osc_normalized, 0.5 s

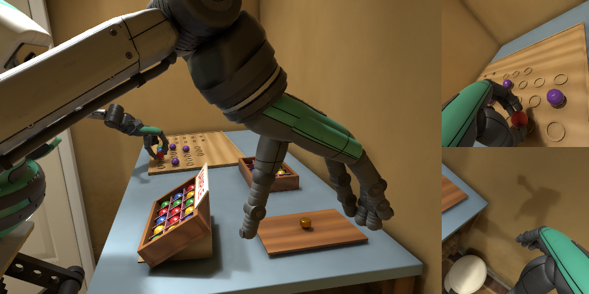R 519 -377 216, 0 0 -100, 100 0 0, 96, tips 15 -12 123, 21 106 124, 4 106 125, -13 107 122, -28 104 102. L 395 495 45, 20 12 -97, -81 -55 -23, 23, tips 15 -28 124, 24 -67 125, 6 -66 125, -10 -40 63, -21 -39 57. Base. Camera 379 -637 377, 21 94 -28, 97 -23 -5

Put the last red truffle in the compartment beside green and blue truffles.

[0.000, 0.000, 0.000, 0.000, 0.000, 0.000, -1.00, 0.000, 0.000, 0.000, 0.000, 0.000, 0.000, 0.000, 0.000, 0.000, 0.000, 0.000, 0.000, 0.000, 0.000, 0.000, 0.342, -0.282, 0.231, -0.003, -0.005, 0.306, 0.82, 0.000, 0.000, 0.000, -0.001, 0.008, 0.001, 0.000, 0.000, 0.000, 0.001, -0.009, -0.013, -0.004, -0.010, -0.017, 0.000, 0.000, 0.000]
